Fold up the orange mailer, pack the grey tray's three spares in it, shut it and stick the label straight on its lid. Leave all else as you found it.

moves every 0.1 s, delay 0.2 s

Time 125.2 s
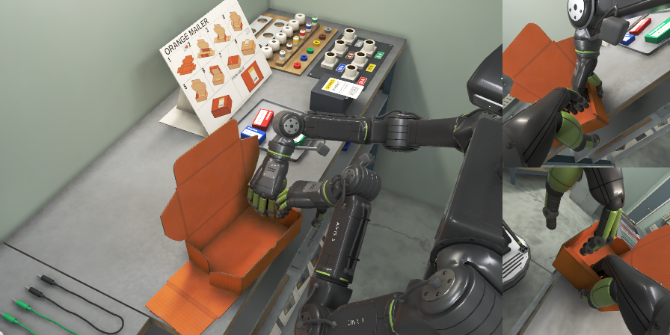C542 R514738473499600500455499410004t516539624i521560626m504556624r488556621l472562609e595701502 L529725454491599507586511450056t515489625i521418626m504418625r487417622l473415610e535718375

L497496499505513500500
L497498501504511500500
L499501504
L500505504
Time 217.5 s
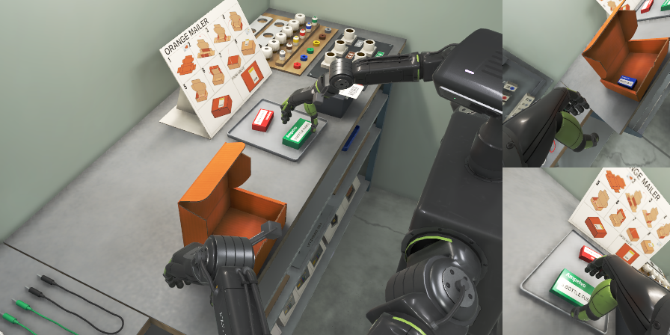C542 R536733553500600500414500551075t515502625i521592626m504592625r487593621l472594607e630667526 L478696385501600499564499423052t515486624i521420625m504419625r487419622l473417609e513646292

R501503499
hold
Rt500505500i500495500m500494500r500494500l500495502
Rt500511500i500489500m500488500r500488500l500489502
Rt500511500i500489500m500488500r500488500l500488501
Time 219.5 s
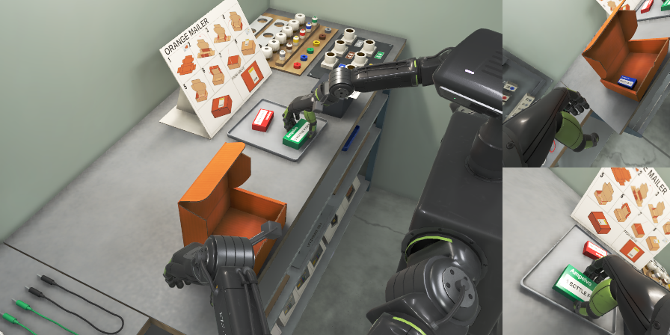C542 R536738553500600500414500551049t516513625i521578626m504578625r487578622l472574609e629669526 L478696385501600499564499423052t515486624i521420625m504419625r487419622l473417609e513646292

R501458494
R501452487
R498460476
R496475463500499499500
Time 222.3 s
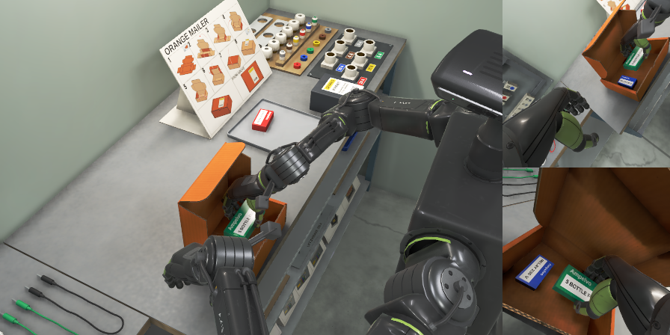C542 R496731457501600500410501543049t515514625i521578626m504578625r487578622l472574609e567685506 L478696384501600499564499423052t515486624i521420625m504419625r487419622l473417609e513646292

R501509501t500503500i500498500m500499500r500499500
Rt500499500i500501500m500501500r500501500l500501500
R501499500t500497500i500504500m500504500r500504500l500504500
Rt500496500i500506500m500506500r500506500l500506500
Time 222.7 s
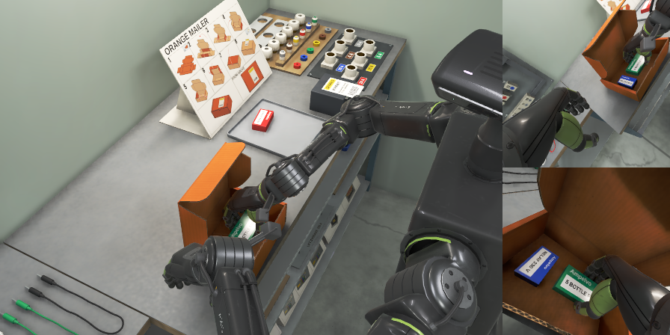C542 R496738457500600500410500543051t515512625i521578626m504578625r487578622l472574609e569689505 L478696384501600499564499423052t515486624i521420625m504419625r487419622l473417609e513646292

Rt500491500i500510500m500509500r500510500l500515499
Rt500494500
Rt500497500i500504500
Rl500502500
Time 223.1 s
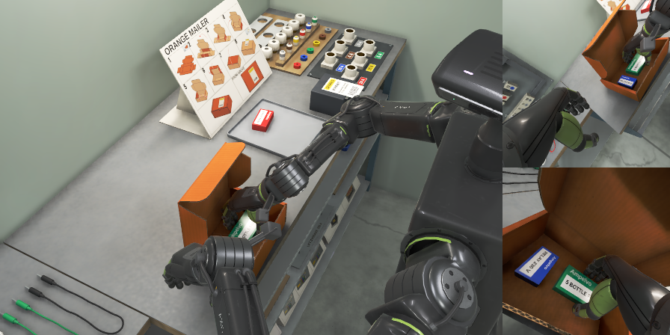C542 R496738457500600500410500543065t515506625i521586626m504586625r487586622l472586609e569690505 L478696384501600499564499423052t515486624i521420625m504419625r487419622l473417609e513646292

Rt500501500
hold
hold
hold
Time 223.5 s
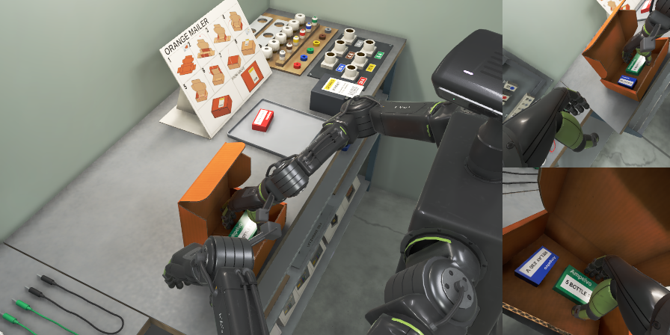C542 R496738457500600500410500543068t515505625i521589626m504588625r487589622l472591609e569690505 L478696384501600499564499423052t515486624i521420625m504419625r487419622l473417609e513646292

R502499501
R503499502
hold
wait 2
R503476500
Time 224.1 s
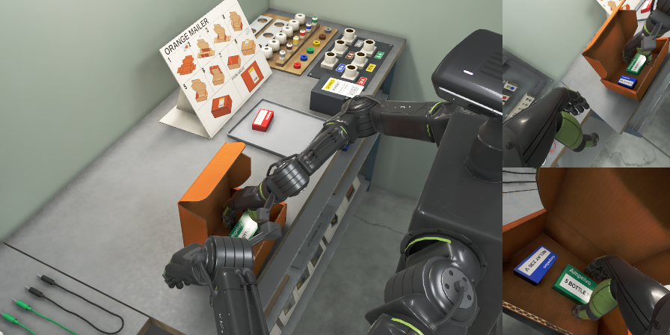C542 R496738457500600500410500543068t515505625i521589626m504588625r487589622l472591609e570690505 L478696384501600499564499423052t515486624i521420625m504419625r487419622l473417609e513646292

R508455499t500499500i500502500
R521452496501500500500t500504500i500499500m500499500e497480509
R534462495t500501500m500499500e503485510
R538472505t500503500i500499500e514488516
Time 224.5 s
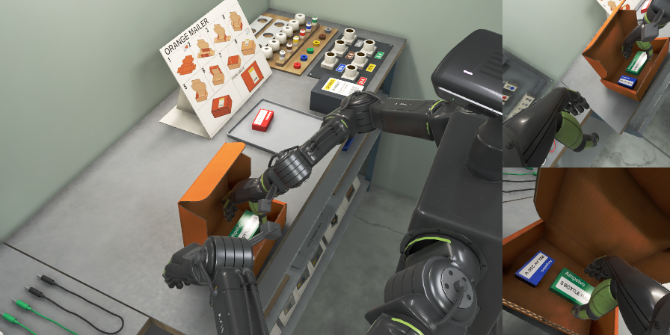C542 R499726457500600500410500543069t515505625i521589626m504588625r487589622l472591609e569684508 L478696384501600499564499423052t515486624i521420625m504419625r487419622l473417609e513646292

R537481519t500499500m500501500
R533489535499499500500m500501500
R529494545499498500500
R527497549500498499500
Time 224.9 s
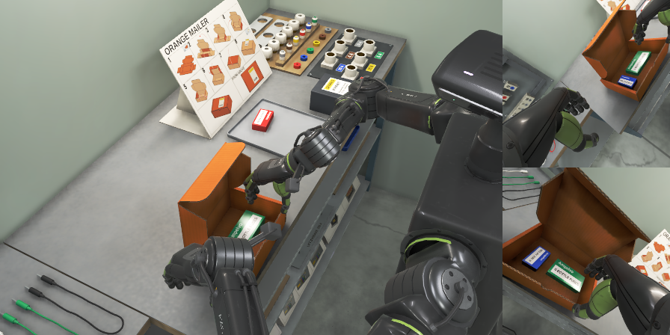C542 R512716459500600501410499543065t515507625i521588626m504587625r487589622l472591609e575680514 L478696384501600499564499423052t515486624i521420625m504419625r487419622l473417609e513646292

R524498550e558481521
R516498551500499500500
R508499552500498500500
R500501553500498500500
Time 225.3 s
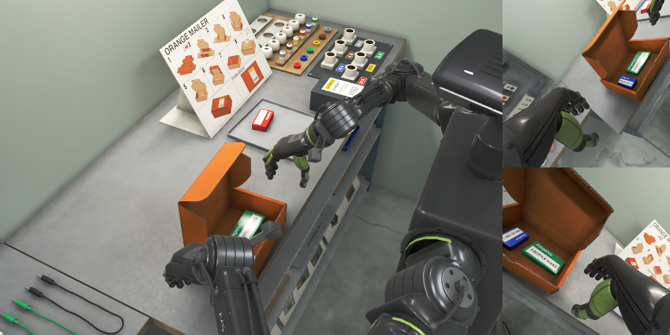C542 R524714483500600500409500541067t515506625i521588626m504588625r487589622l472591609e605673526 L478696385501600499564499423052t515486624i521420625m504419625r487419622l473417609e513646292

R493501554500498500500
R489501554500498501500
R488502554501498501500
R489502554
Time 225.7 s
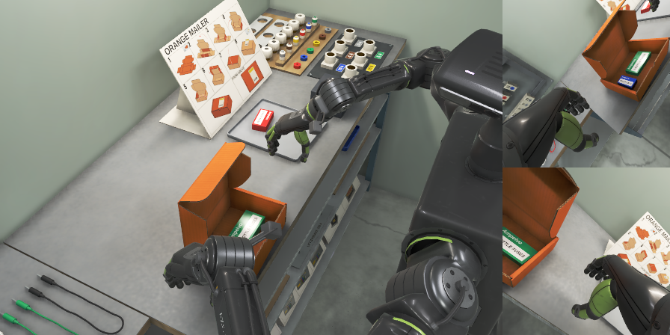C542 R524715503501600500407501538067t515506625i521588626m504588625r487589622l472591609e615669528 L478696385501600499564499423052t515486624i521420625m504419625r487419622l473417609e513646292

R489501554500498500500
R489501554500498500500
R489502554501498501500
R489502554501498501500
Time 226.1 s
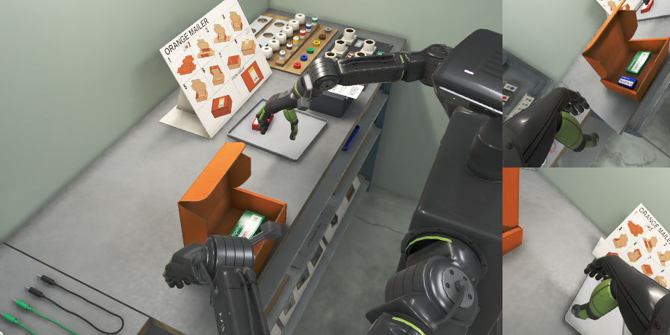C542 R518716527501600499406501535067t515506625i521588626m504588625r487589622l472591609e617668528 L478696385501600499564499423052t515486624i521420625m504419625r487419622l473417609e513646292

R488501554e477499500
R488502553501498500500
R489505552
R492517544501499500500
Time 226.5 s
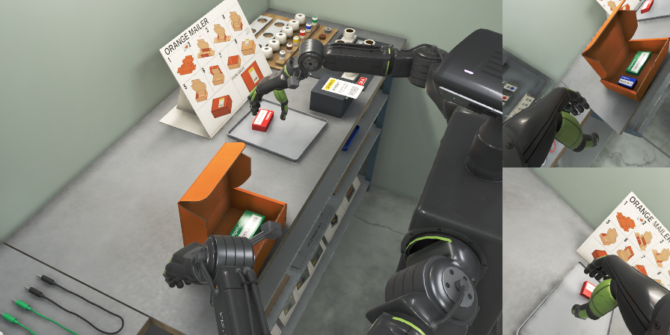C542 R513717550500600499405501533067t515506625i521588626m504588625r487589622l472591609e610669528 L478696385501600499564499423052t515486624i521420625m504419625r487419622l473417609e513646292

R495527533
R499521518
hold
R501499500
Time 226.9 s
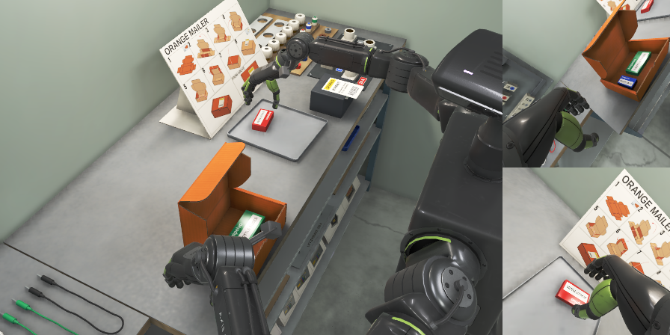C542 R508726570500600499405501531067t515506625i521588626m504588625r487589622l472591609e595672525 L478696385501600499564499423052t515486624i521420625m504419625r487419622l473417609e513646292

hold
R501499499
R501502499
R504514498
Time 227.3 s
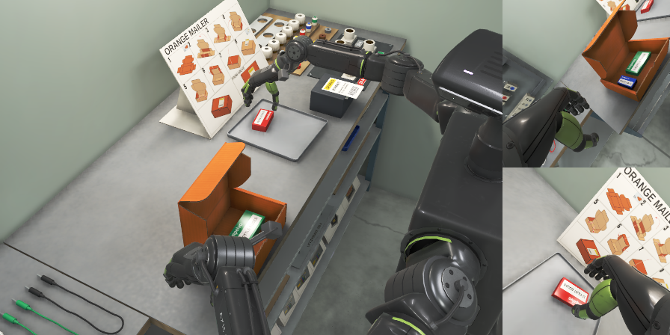C542 R508726571500600500405500531067t515506625i521588626m504588625r487589622l472591609e595672524 L478696385501600499564499423052t515486624i521420625m504419625r487419622l473417609e513647292

R506527497500501501500
R505529498
R503523499501501500500
R501513499
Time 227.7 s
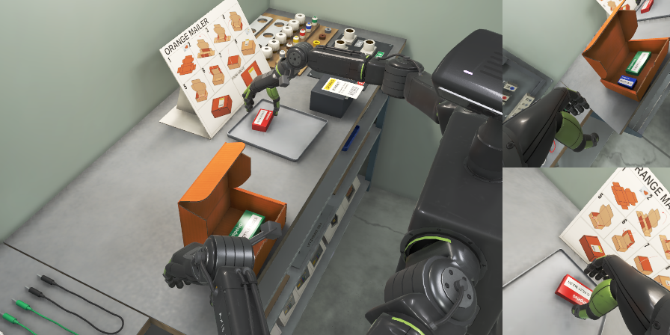C542 R509732570500600500405500531067t515506625i521588626m504588625r487589622l472591609e596675524 L478696385501600499564499423052t515486624i521420625m504419625r487419622l473417609e513646292

hold
hold
Rt500504500i500497500m500494500r500494500l500494501
Rt500510500i500490500m500488500r500488500l500487501
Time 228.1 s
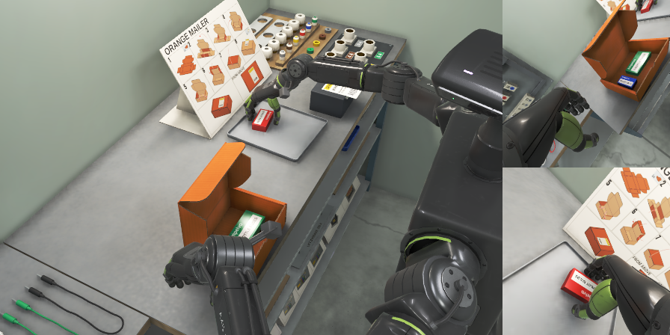C542 R510739570500600501405500532067t515506625i521588626m504588625r487589622l472591609e595678523 L478696385501600499564499423052t515486624i521420625m504419625r487419622l473417609e513646292

Rt500510500m500488500r500488500l500488500
Rt500510500i500490500m500488500r500488500l500490499
Rt500509500m500495500r500495500l500497500
R501499499t500498500i500494500m500499500r500496500l500497500
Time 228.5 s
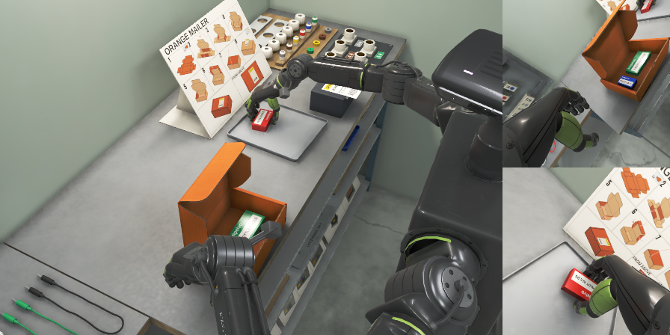C542 R510739570500600501405500532048t515515625i521579626m504577625r487577622l473577609e595678523 L478696385501600499564499423052t515486624i521420625m504419625r487419622l473417609e513646292

Rt500501499i500498499m500499499r500499500l500496500
Rt500506499i500497499m500497499r500498499
Rt500513498i500496499m500497499
Rt500511498
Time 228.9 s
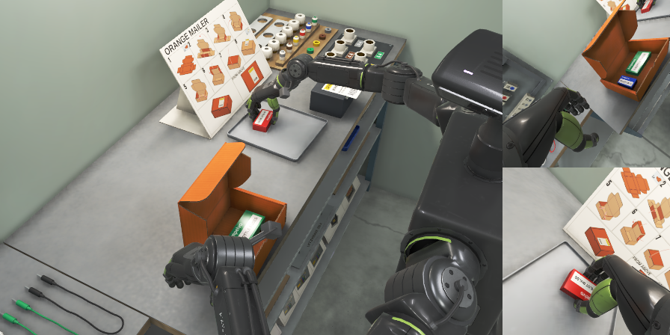C542 R510739570500600501405500532043t515516625i521574625m504574625r487573622l473572609e595678523 L478696385501600499564499423052t515486624i521420625m504419625r487419622l473417609e513646292

Rt500512498i500494499m500495499l500498500
R500499500i500493499
hold
R500499499
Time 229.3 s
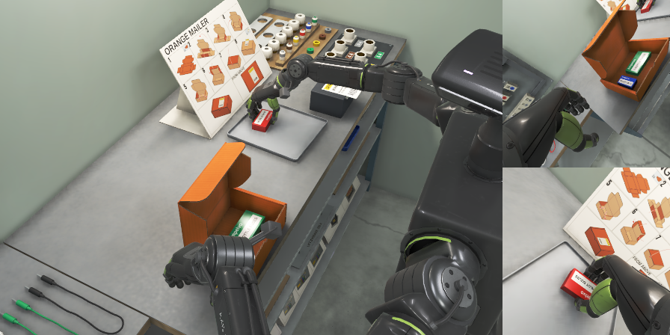C542 R510739570500600501405500532040t516518624i521574625m504573625r487573621l473570609e595678523 L478696385501600499564499423052t515486624i521420625m504419625r487419622l473417609e513646292

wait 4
R501499498
hold
hold
hold
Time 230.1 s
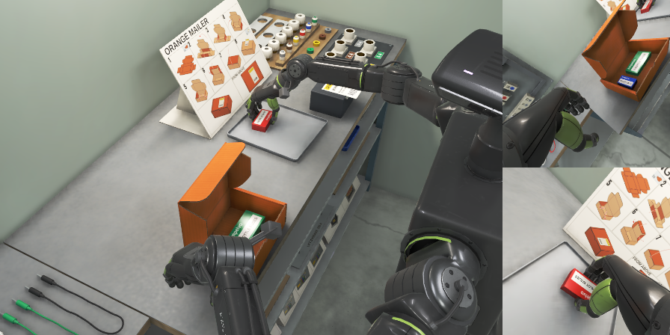C542 R510739570500600501405500532040t516518624i521573625m504573625r487573621l473570609e595678523 L478696385501600499564499423052t515486624i521420625m504419625r487419622l473417609e513646292

R501486499
R501471498
R502457494t499511498i500494499
R503453488e515479508
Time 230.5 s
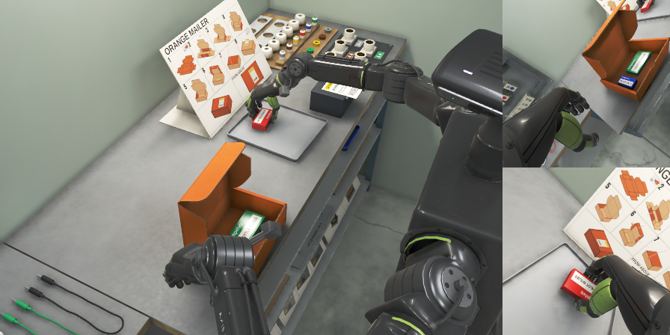C542 R510736570500600501405500532040t516518624i521573625m504573625r487573621l473570609e596678523 L478696385501600499564499423052t515486624i521420625m504419625r487419622l473417609e513646292

R506462476e522483507
R508475464499501500500e527488505
R510488454
R511493448499502500500
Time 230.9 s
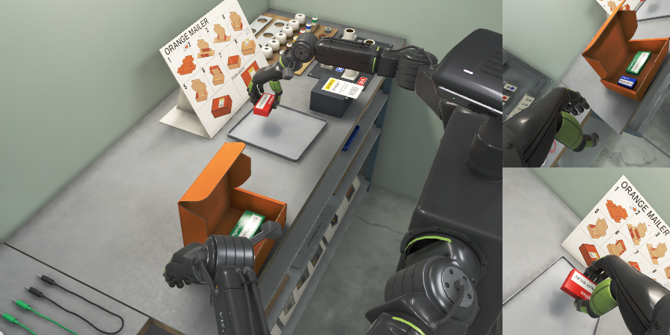C542 R512719560500600501406500533040t515518624i521573625m504573625r487573621l473570609e606669527 L478696385501600499564499423052t515486624i521420625m504419625r487419622l473417609e513646292

R512496445
R511496445499501500500
R511496446499501500500
R512496446499502500500
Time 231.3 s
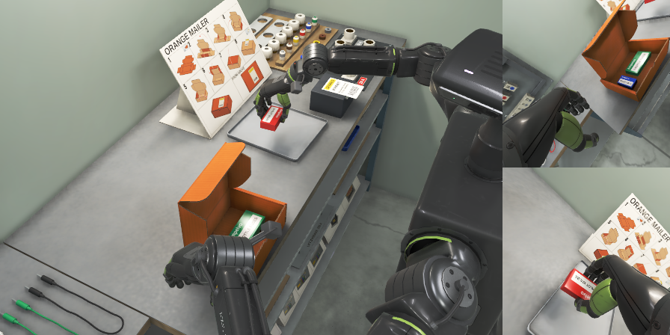C542 R517717537500600501406499535040t515518624i521573625m504573625r487573621l473570609e616668528 L478696385501600499564499423052t515486624i521420625m504419625r487419622l473417609e513646292

R511496446
R511496446499501500500
R512496446499502499500
R512496446e488503500
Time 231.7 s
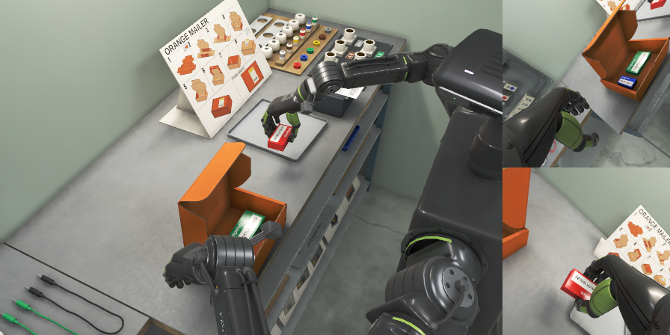C542 R521715514499600500407499537040t515518624i521573625m504573625r487573621l473569609e618668528 L478696385501600499564499423052t515486624i521420625m504419625r487419622l473417609e513646292

R509497446500501500500e481503500
R506497447500501500500e473508498
R499497448499502500500
R491498450
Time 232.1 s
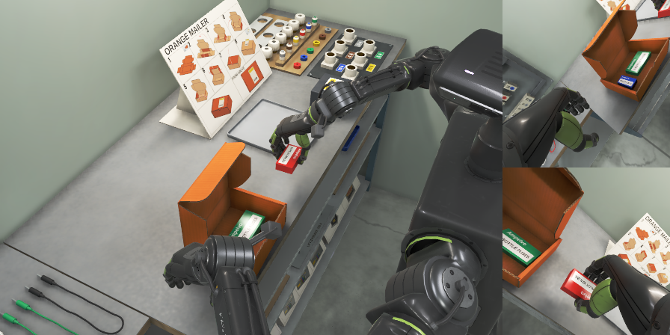C542 R525715494499600500408499539040t515518624i521573625m504573625r487573621l473569609e614669528 L478696385501600499564499423052t515486624i521420625m504419625r487419622l473417609e513646292

R483500451500501499500
R478500451500501499500
R475500453500502500500e441510475
R473501458e448506473
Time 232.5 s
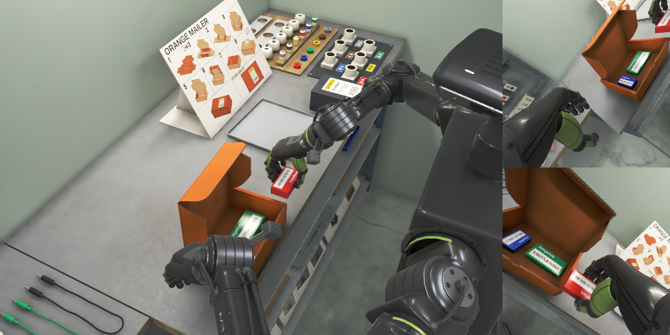C542 R519714470500600500409500542040t515518624i521573625m504573625r487573621l473569609e587678520 L478696385501600499564499423052t515486624i521420625m504419625r487419622l473417609e513646292

R466501473
R461503488
R464512499
R473522504
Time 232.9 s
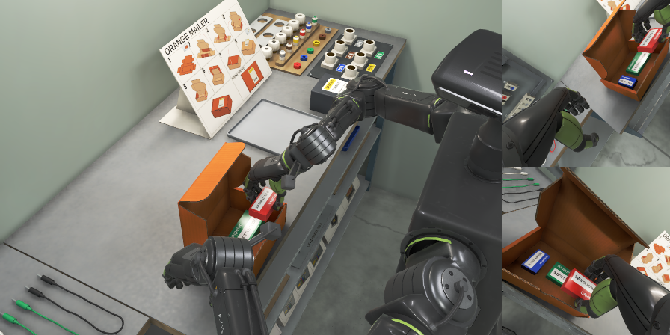C542 R506715457500600500410500543040t515518624i521573625m504573625r487573621l473569609e571679512 L478696384501600499564499423052t515486624i521420625m504419625r487419622l473417609e513646292

R486531504
R496534502e504514497
R501528501
R502518501t499509499i500496500r501499500
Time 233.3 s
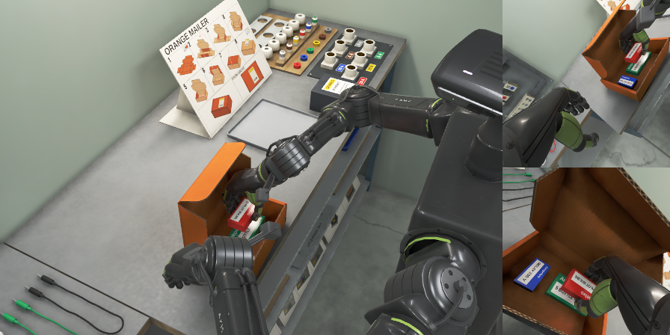C542 R496726457500600500410500543040t515518624i521573625m504573625r487573621l473569609e567683507 L478696384501600499564499423052t515486624i521420625m504419625r487419622l473417609e513646292

R502509501t500503500i500499500m500499500r500499500
R501503501t500499500i500501500m500501500r500501500l500501500
R501500501500501500500t500497500i500503500m500503500r500503500l500504500
Rt500495500i500505500m500505500r500506500l500506500
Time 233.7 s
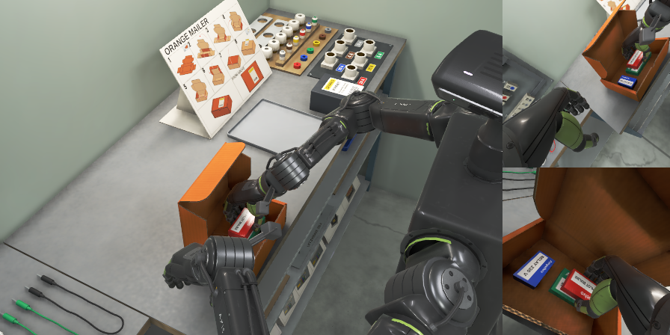C542 R496733458500600500410500543042t515517624i521574626m504573625r487573621l473570609e569687506 L478696384501600499564499423052t515486624i521420625m504419625r487419622l473417609e513646292

Rt500491500i500509500m500510500r500510500l500515500
Rt500495500m500508500l500513500
hold
hold
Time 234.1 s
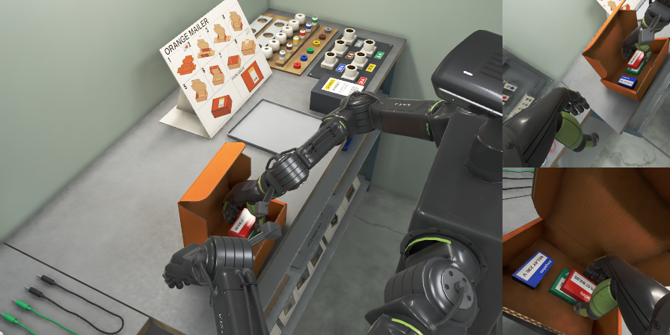C542 R496733458500600500410500544056t515510624i521581626m504581625r487581621l473581610e568687506 L478696384501600499564499423052t515486624i521420625m504419625r487419622l473417609e513646292

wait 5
R502499501
hold
hold
R501499501
hold
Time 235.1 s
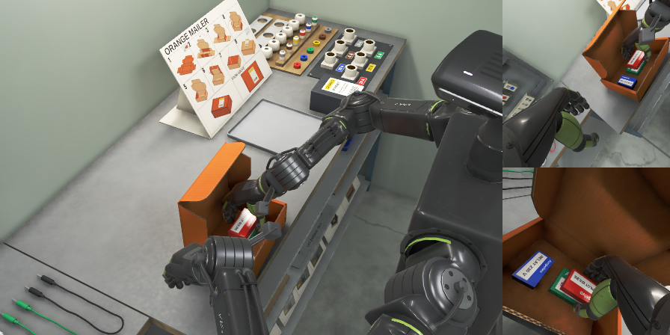C542 R496733458500600500410500543059t515509624i521584626m504584625r487584621l473586609e569687506 L478696384501600499564499423052t515486624i521420625m504419625r487419622l473417609e513646292

R501496501 L499498503t500501500i500499500
R502479500 L485492515498496498500
R506463499500499500500t500502500r500498500l500498500 L470485528497492496500m500499500r500499500l500499500
R518463498t500507500i500497500m500499500e500483508 L462481536496490496500
R531473496t500505500i500495500m500495500r500496500l500496500e506488510 L462481536496490496500t500501500i500499500
R537481501t500504500i500498500m500499500 L463481535497490497500
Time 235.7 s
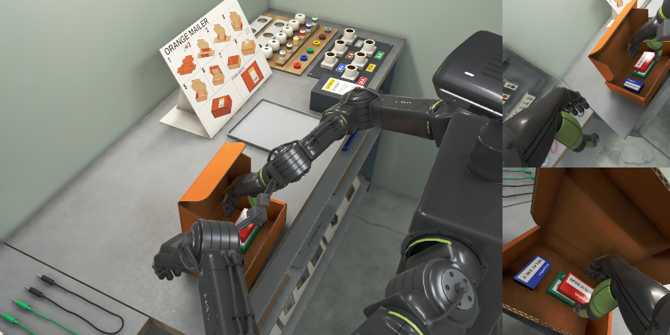C542 R497725457500600500410500543059t515510624i521584626m504584625r487584621l473585609e568684507 L471693390504600497568495427053t515487624i521419625m504419625r487419622l473417609e506641300

R537486510t500503500i500496500m500496500r500496500l499496500 L463481534497490497500t500501500i500499500m500499500r500499500l500499500e481480551
R532491524i500498500m500499500r500497500 L463481534497490497500
R527496536t500506500i500496500m500498500r500495500l500496500 L462480535496490497500t500501500i500499500m500499500
R524497542t500503500i500496500m500495500l500497500 L461481535496490497500
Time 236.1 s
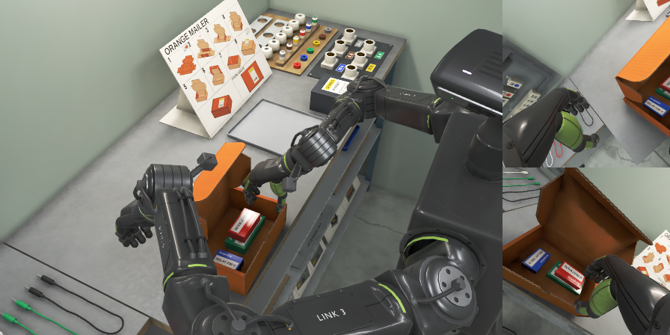C542 R512716460499600500410499543049t515516624i521579626m504580625r487579621l473580609e577680515 L452685407513599493579486440054t515488624i521418625m504418625r487418622l473415609e493629327

R523498541t500504500i500495500r500495500l500496500e550486522 L462481535497491497500t500502500i500498500m500499500r500499500l500499500
R520498535i500495500m500495500r500497500l500497500 L468484528498492497500
R517497528i500498500m500499500 L474486522498493498500
R515498523t500506499i500497499m500498499 L476488518498494499500
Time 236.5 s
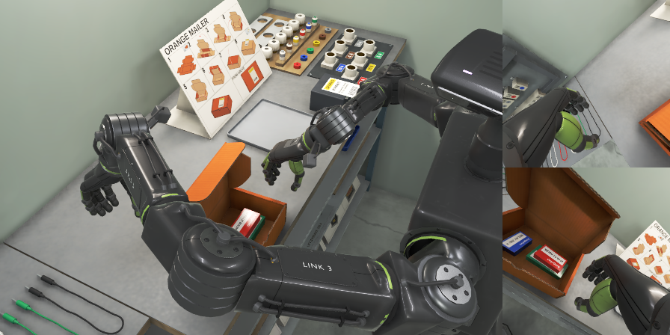C542 R521715475500600500410500543040t515520624i521575626m504576625r487574621l473577609e593676523 L438678420519598490584478451056t515489624i521418625m504417625r487417622l473415609e489628348

R510498517t500502500i500498500m500499500 L484491513499496500500
Rt500499500i501500500m500498500 L493496505
Ri500501500 L498498499500499500500
R500499498i500501500
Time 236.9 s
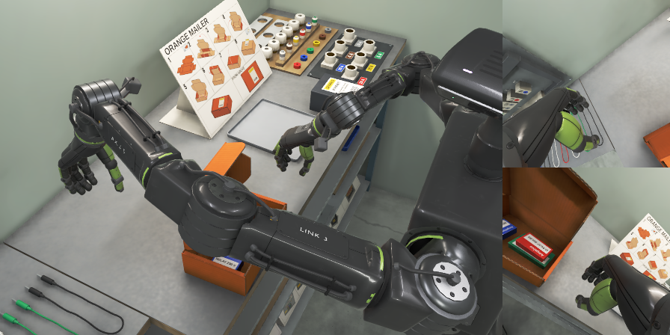C542 R527714486500600500410500543033t515524624i521571625m504573625r487573621l473575609e607672527 L428674429524597489587474459058t515490624i521416625m504417625r487417622l473414609e490630369

hold
L501499498
hold
hold
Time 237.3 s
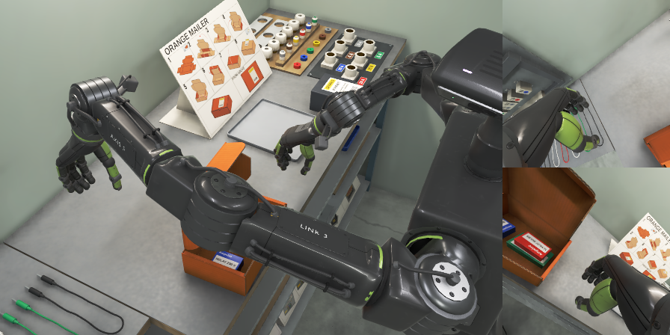C542 R527714487500600500410500543035t515522624i521572625m504572625r487572621l473575609e608672527 L428673429524596489588474459058t515490624i521416625m504417625r487417622l473414609e491630370

R500499498
hold
hold
hold
B498497500
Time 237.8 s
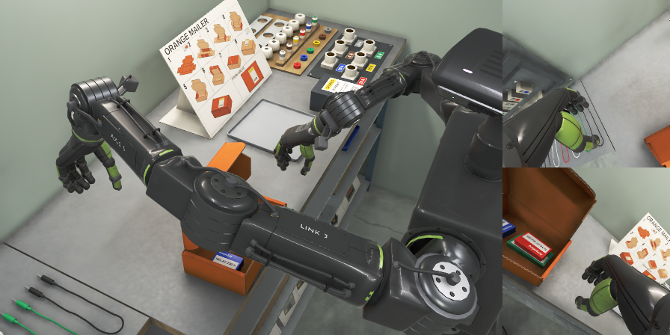C542 R527714486500600500410500543035t515521624i521572625m504572625r487572621l473575609e607672527 L428673429524597489588474459058t515490624i521416625m504417625r487417622l473414609e491630370

B492488500
B484476500
B477465500
B472457500
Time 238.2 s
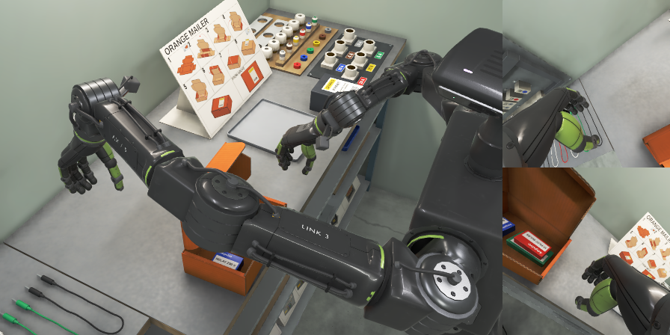C542 R531715488501600500410501543035t515521624i521572625m504572625r487573621l473575609e613672530 L431674431525596490587473459058t515490624i521416625m504417625r487417622l473414609e496630373

B468451500
B466449500
B466450500
B469454500
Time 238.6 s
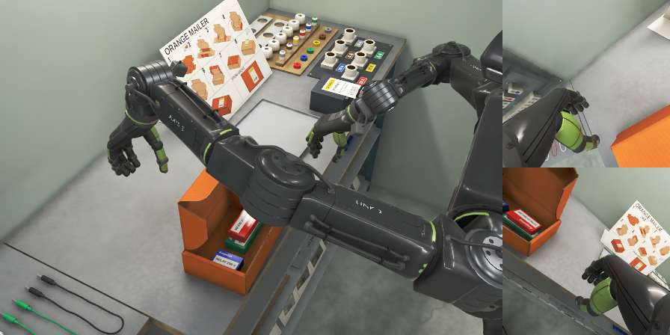C542 R551714500500600500410500543035t515521624i521572625m504572625r487572621l473575609e628672538 L452673443524597489588474459058t515490624i521416625m504417625r487417622l473414609e511630381

B474460500
R498499497500500500500 B480469500
B486479500
hold
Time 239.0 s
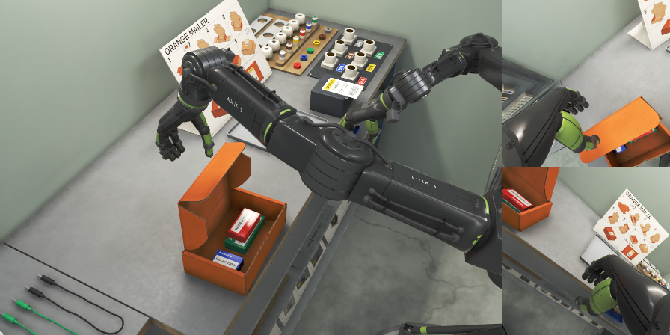C542 R571714511500600500410500543035t515521624i521572625m504572625r487572621l473575609e649672550 L472673454524597489588474460058t515490624i521416625m504417625r487417622l473414609e532630394

hold
hold
R500499499
hold
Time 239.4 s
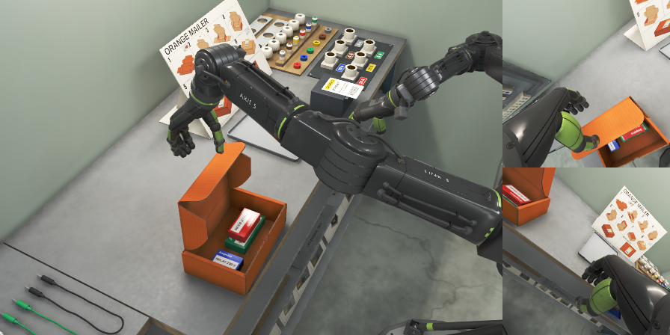C542 R574714513500600500410500543035t515521624i521572625m504572625r487572621l473575609e654672553 L475674455524597489588474459058t515490624i521416625m504417625r487417622l473414609e538631397

hold
L504498500500500501500
hold
hold
